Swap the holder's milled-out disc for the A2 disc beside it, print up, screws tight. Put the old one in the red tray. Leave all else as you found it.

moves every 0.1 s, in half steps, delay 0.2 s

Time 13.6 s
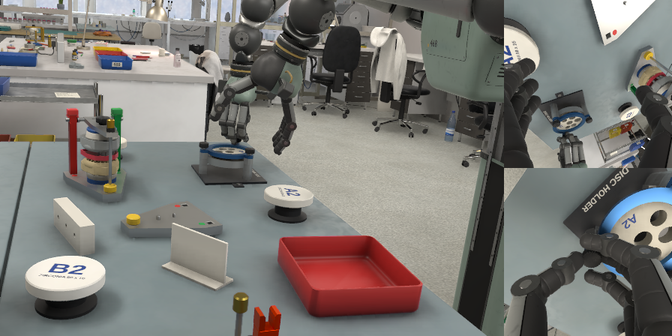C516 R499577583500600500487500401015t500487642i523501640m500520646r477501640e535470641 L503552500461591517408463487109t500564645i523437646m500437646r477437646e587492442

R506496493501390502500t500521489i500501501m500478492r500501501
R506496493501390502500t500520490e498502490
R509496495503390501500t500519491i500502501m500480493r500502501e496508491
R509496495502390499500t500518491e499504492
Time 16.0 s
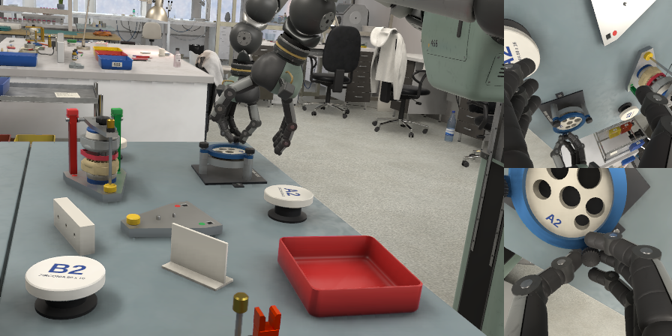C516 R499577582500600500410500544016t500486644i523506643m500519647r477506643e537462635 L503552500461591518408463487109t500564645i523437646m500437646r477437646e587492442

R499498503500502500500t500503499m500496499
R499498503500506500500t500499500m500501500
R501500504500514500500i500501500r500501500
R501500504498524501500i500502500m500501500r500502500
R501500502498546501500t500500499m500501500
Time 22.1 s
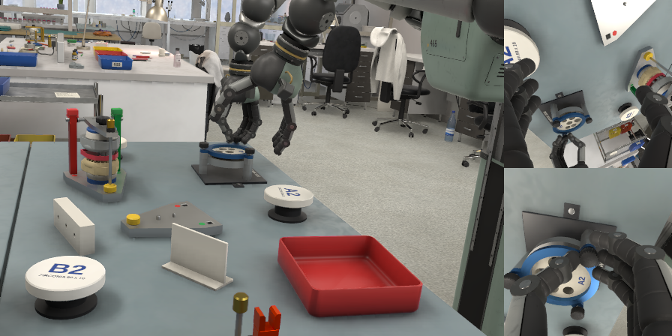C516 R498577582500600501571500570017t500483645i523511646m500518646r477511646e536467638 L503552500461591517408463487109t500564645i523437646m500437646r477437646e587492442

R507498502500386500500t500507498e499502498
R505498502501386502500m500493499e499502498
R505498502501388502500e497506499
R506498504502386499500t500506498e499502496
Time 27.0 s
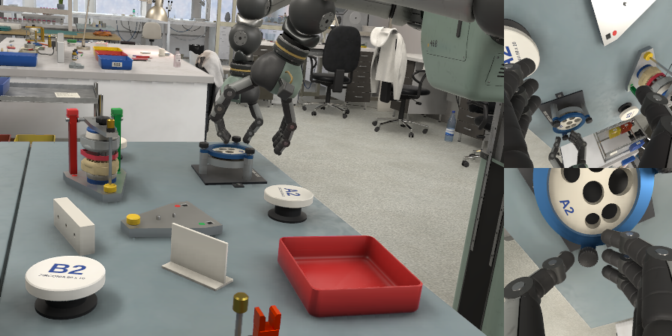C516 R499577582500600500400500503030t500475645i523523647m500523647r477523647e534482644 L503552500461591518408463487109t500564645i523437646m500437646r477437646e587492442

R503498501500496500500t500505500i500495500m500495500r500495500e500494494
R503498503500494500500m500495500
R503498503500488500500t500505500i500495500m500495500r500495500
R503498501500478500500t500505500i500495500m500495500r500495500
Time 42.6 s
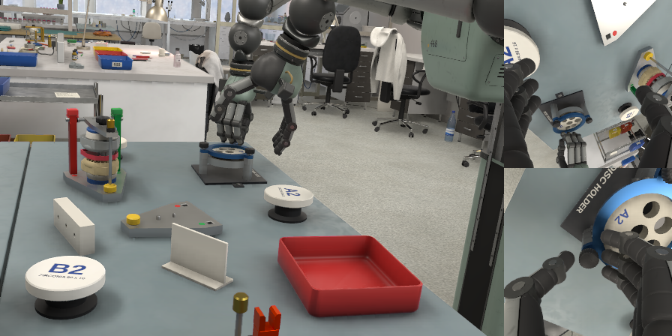C516 R499576582500600500438500421029t500476645i523522646m500523646r477523646e534478643 L503552499461591518408463487109t500564645i523437646m500437646r477437646e587492442

R503498503497616499500e497516499
R503498503500606500500e499502492
R503498501500566500500
R502498499500522500500
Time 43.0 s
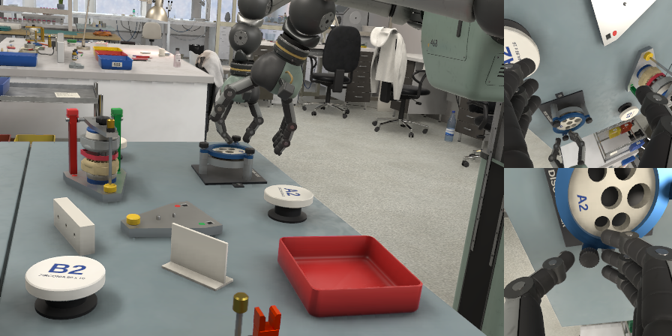C516 R499576583500600501400500494029t500476645i523522646m500523646r477523646e534479644 L503552500461591517408463487109t500564645i523437646m500437646r477437646e587492442

hold
hold
R503498503498496501500t500502500i500499500m500499500r500499500
R503498503498494501500t500505500i500496500m500496500r500495500
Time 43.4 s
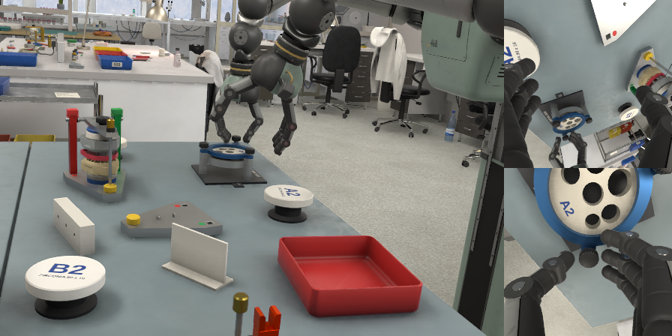C516 R499576582500600501400500504029t500476645i523522646m500523646r477523646e534479643 L503552499461591518408463487109t500564645i523437646m500437646r477437646e587492442

R503498503500488500500t500506500
R503498501500478500500t500505500i500496500m500496500r500495500
R500498500500454500500t500505500i500496500m500496500r500495500e501488491
R501498502500430500500i500496500m500496500
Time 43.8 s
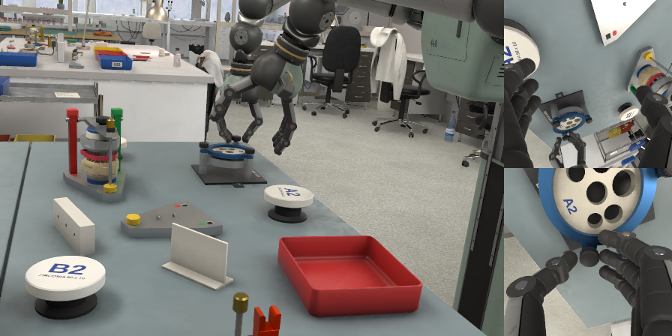C516 R499576582500600500401500489020t500481645i523518646m500519646r477518646e534479644 L503552500461591517408463487109t500564645i523437646m500437646r477437646e587492442

R503498501501410502500t500504499i500499500m500499500r500499500
R503498501501394502500t500512495i500496498m500494498r500496498e503476486
R503498501502388499500t500519491i500492497m500490496r500492497
R503498501502386499500t500516492i500494497m500491496r500494497e505472479
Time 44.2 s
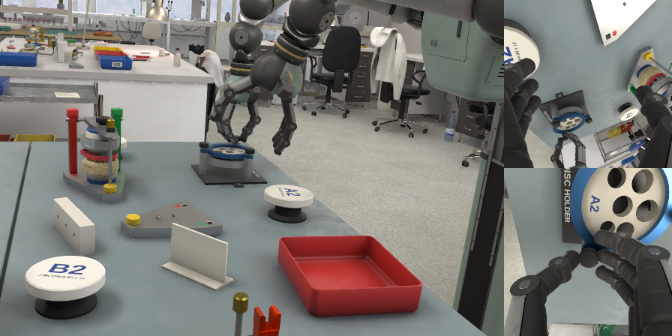C516 R499576583500600500431500427017t500484644i523515645m500518647r477514646e535474642 L503552500461591517408463487109t500564645i523437646m500437646r477437646e587492442

R502498499501386502500t500514494i500495499m500489496r500495499
R501496497501384502500t500511496i500499500m500488496r500498500
R502496495500388500500r500499500
R503498497500386500500e500494489
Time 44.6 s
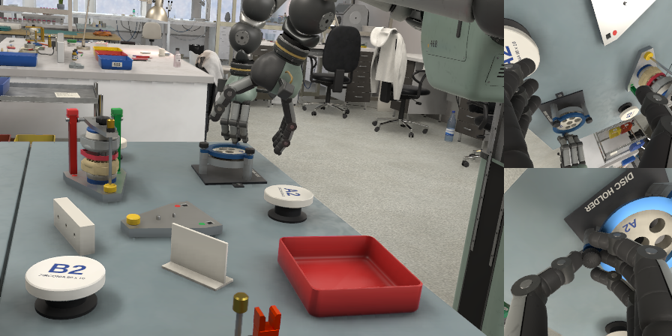C516 R499576583500600501499501400016t500486643i523509644m500520647r477508644e536468639 L503552500461591517408463487109t500564645i523437646m500437646r477437646e587492442

R505498496500384500500t500510496r500501500e498504494
R505498496500384500500t500509497i500501501m500490497r500502501e497510497
R506498498500386500500i500502501
R506498498500386500500t500508497m500491498r500502501e500500494
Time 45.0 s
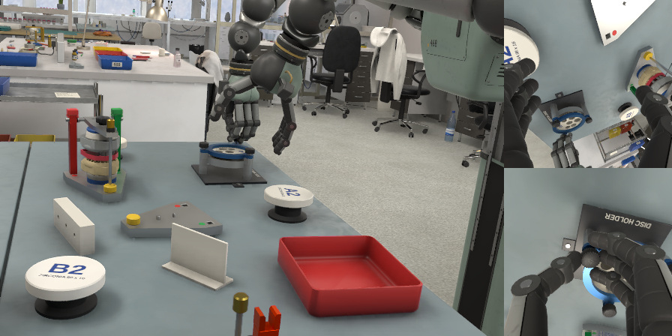C516 R498576583500600501575500434016t500485644i523510644m500519647r477509644e536467638 L503552500461591517408463487109t500564645i523437646m500437646r477437646e587492442

R507498497501386502500m500492497e497508499
R508498499501386502500t500507497i500502500r500502500e499504496
R506498500502386499500m500493498e498506494
R506498500502386499500m500494498e497510497
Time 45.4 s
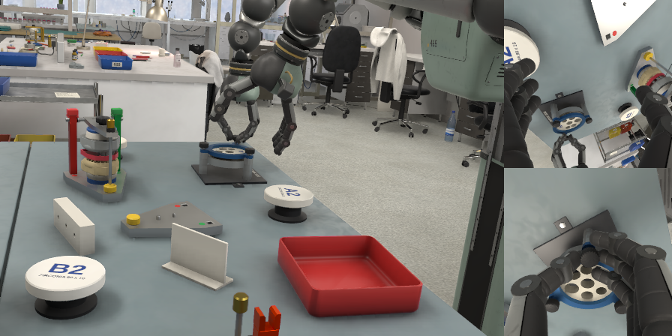C516 R498576583500600500599500513017t500484645i523511645m500518646r477510645e536466638 L503552499461591517408463487109t500564645i523437646m500437646r477437646e587492442

R506500500500388500500t500509497m500493498
R507500502501386502500t500511496i500499500m500492497r500499500e499504498
R505498502501384502500i500498500m500491497r500498500
R505498502502386499500t500511496e499504496
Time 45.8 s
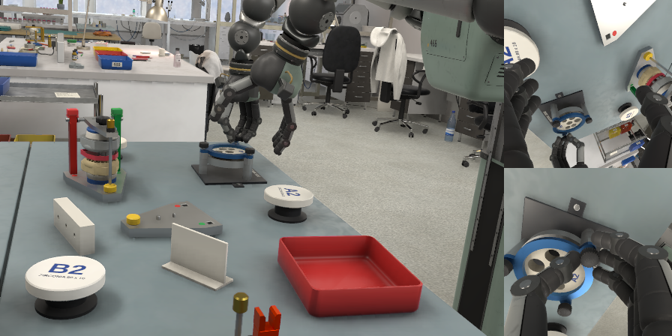C516 R498576582500600501556500583016t500484645i523512645m500518647r477511645e536467638 L503552499461591517408463487109t500564645i523437646m500437646r477437646e587492442

R505498502502386499500e496512500
R504500505501386502500t500509497m500490497
R504500505501386502500t500507497i500501500m500491497r500501500e499502498
R504498505503386501500t500506498m500492498
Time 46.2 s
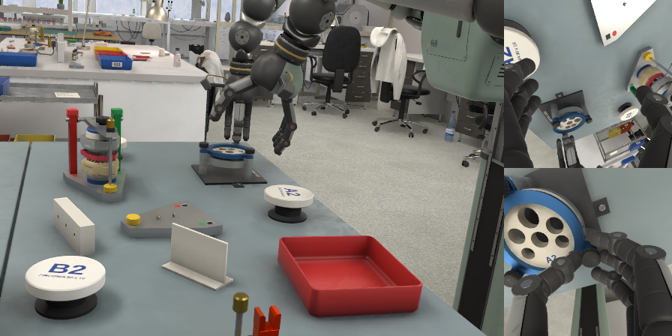C516 R499576582500600500474500596016t500485644i523511645m500519647r477510645e536466638 L503552499461591518408463487109t500564645i523437646m500437646r477437646e587492442

R501498504502386499500t500505498i500502501r500502501
R501498504500394500500m500491498
R501498504500434500500m500491497
R501498502500476500500t500504498
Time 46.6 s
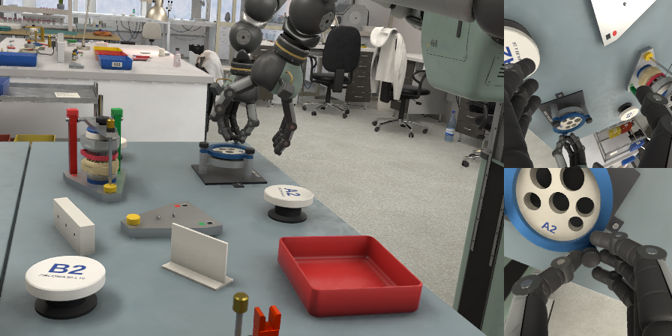C516 R499576582500600501408500540017t500485645i523512645m500519647r477511645e537463636 L503552499461591518408463487109t500564645i523437646m500437646r477437646e587492442

Rt500504499m500493498
Ri500501500m500492498r500501500
hold
R503496503t500506498
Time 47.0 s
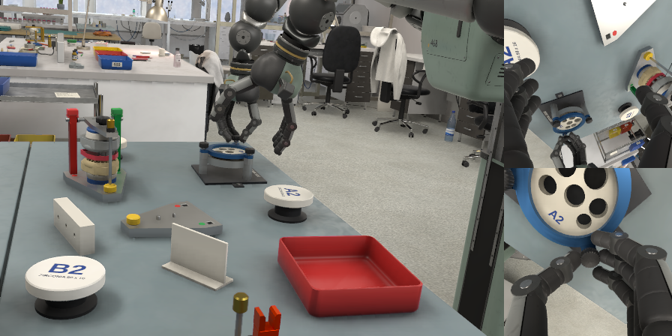C516 R499576582500600501407500536017t500484645i523513646m500519647r477511646e537462635 L503552500461591518408463487109t500564645i523437646m500437646r477437646e587492442

hold
hold
R503498501t500505498
Rt500504499
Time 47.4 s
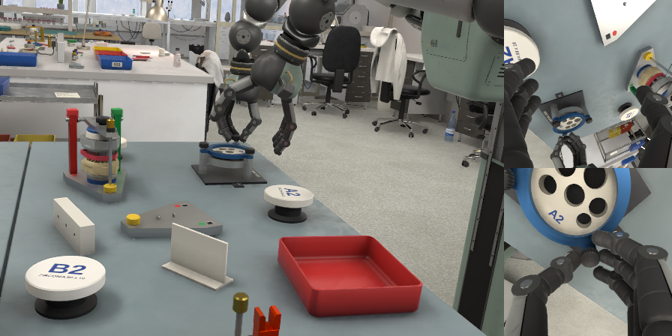C516 R499576582500600501407500536017t500484645i523513646m500519647r477512646e538462635 L503552499461591518408463487109t500564645i523437646m500437646r477437646e587492442

hold
R501498502498498501500t500503499m500494498
R503500501498496501500t500501499m500498499
R503500503500494500500t500500499m500501500
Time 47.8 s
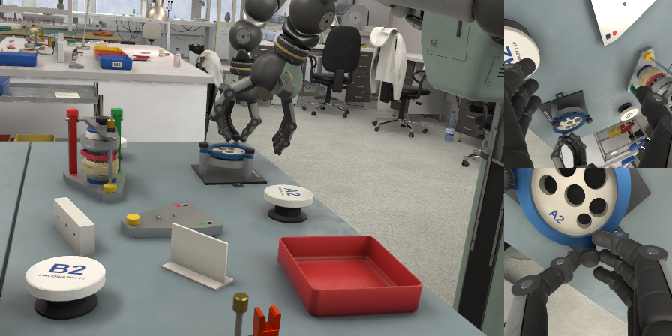C516 R499576582500600500407500536017t500484645i523513646m500519647r477512646e538462636 L503552499461591518408463487109t500564645i523437646m500437646r477437646e587492442

R501500504500494500500i500501500r500501500
R501500502500496500500t500499500i500502500m500501500r500502500
R503498501501496502500t500499500m500501500
R503498501501496502500t500496500i500504500m500503500r500504500
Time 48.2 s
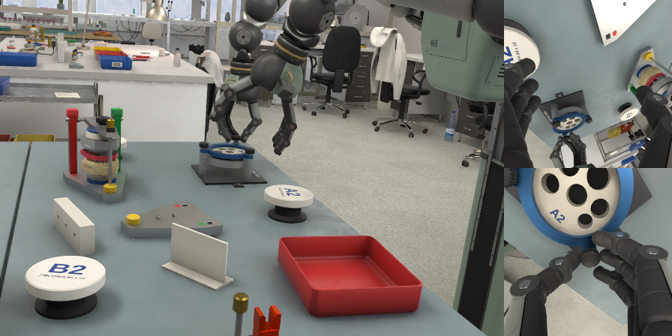C516 R499576582500600500405500532020t500483645i523514646m500520647r477513646e538462635 L503552499461591518408463487109t500564645i523437646m500437646r477437646e587492442

R503496503t500492500i500507500m500506499r500508500
R501494504500502500500t500492501i500508501r500509501
R501490502499522498500t500494500i500507501m500503500r500508501
R503486501499548498500m500499500
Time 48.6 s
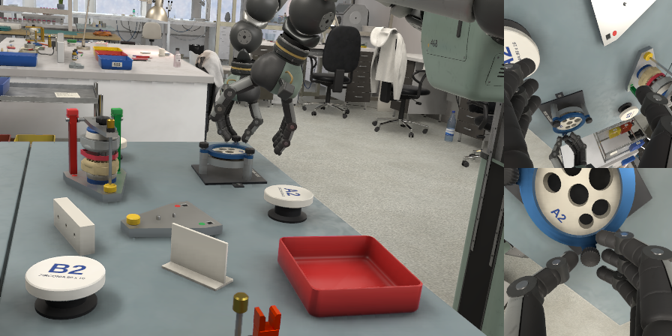C516 R499575582500600501405499531030t500477645i523520646m500525647r477520646e538461635 L503552499461591518408463487109t500564645i523437646m500437646r477437646e587492442

R503484503498580501500m500499500
R503480503498606501500
R504476500499616498500
R504476494499616498500
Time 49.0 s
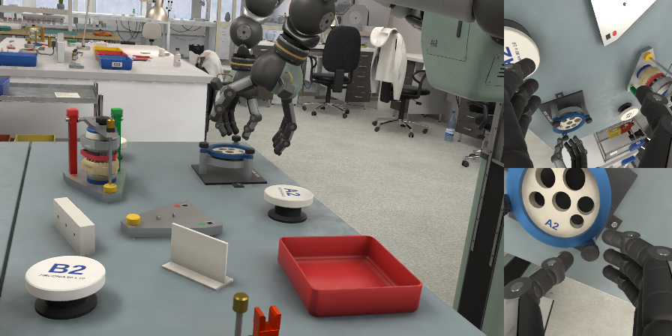C516 R499572582500600500436500577033t500474645i523524646m500525647r477524646e537464639 L503552499461591518408463487109t500564645i523437646m500437646r477437646e587492442

R506482483500618500500
R511488474500618500500
R514494469499616498500
R512496465498616501500
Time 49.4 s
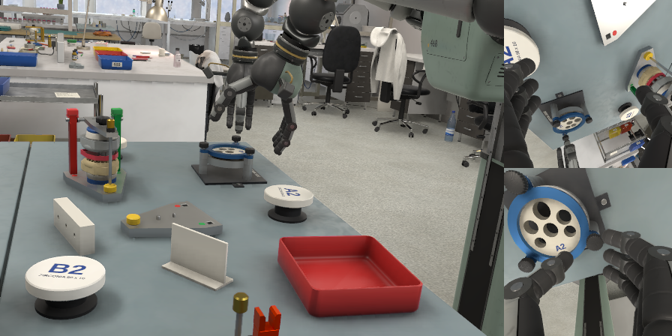C516 R500568579500600501519499598033t500474645i523524646m500525647r477524646e536469639 L503552500461591517408463487109t500564645i523437646m500437646r477437646e587492442

R514500464498620501500e492526473
R515500466497616499500e495516470
R512498465497614499500e497508465
R512498465500612500500e499504464
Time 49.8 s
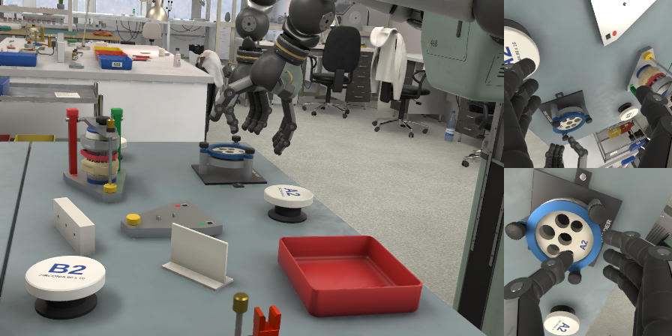C516 R503568570500600500592500539033t500474645i523524646m500525647r477524646e534473635 L503552499461591517408463487109t500564645i523437646m500437646r477437646e587492442

R513498467500614500500e500504466
R513498467497612499500e500502468
R514500469497610499500e500506468
R513502472498610501500e501504470
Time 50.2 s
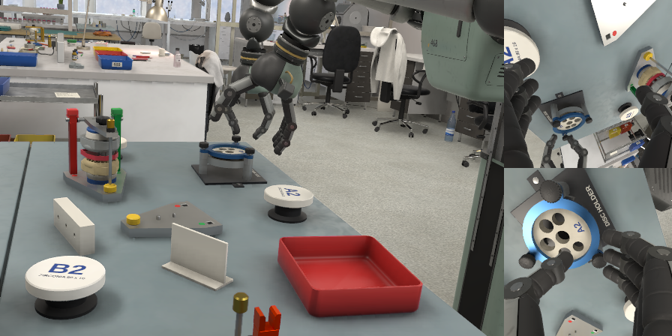C516 R505568563500600501594500466033t500474645i523524646m500525647r477524646e534474628 L503552499461591518408463487109t500564645i523437646m500437646r477437646e587492442

R510510477498614501500e502502471
R507516484497612499500e500508478
R506520493497614499500e499512486
R503522501497616499500e497518493
